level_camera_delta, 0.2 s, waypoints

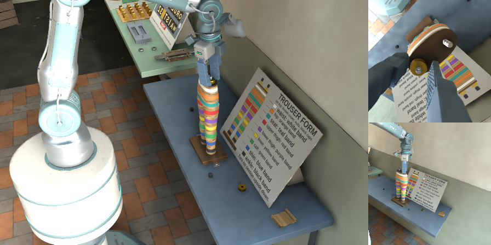R 73 712 1184, 8 99 9, 63 -13 77, 35. Base. Camera 1041, -2 60 80, 100 4 0

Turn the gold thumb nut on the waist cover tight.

R493500504500443500500
